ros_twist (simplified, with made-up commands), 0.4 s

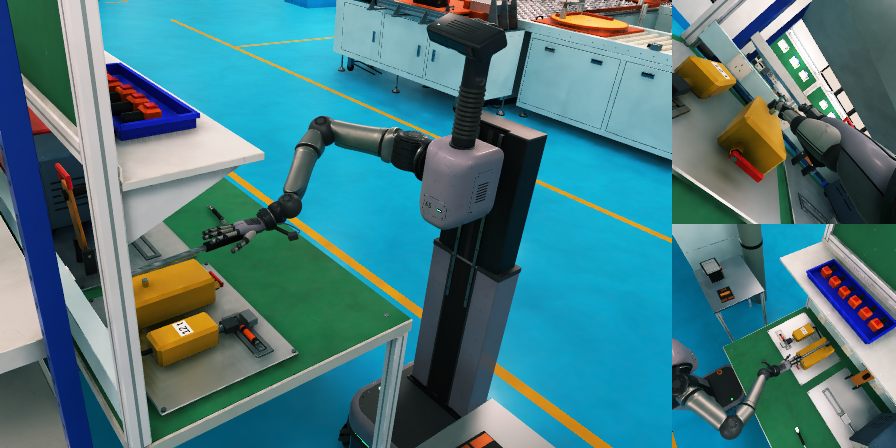R 576 -274 108, 51 -6 -86, 85 -9 52, 41, tips 58 74 73, 29 122 78, 5 132 82, -19 124 79. Camera 1218 910 956, -56 -67 -49, -79 61 7

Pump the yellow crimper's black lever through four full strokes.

twist: {linear: {x: 0.056, y: 0.000, z: 0.207}, angular: {x: 0.02, y: 0.04, z: -0.02}}
gripper: {position: 0.041}
thumb: {thumb_x: 0.000, thumb_y: 0.000, thumb_z: 0.000}
index: {index_x: 0.000, index_y: 0.000, index_z: 0.000}
middle: {middle_x: 0.000, middle_y: 0.000, middle_z: 0.000}
ring: {ring_x: 0.000, ring_y: 0.000, ring_z: 0.000}
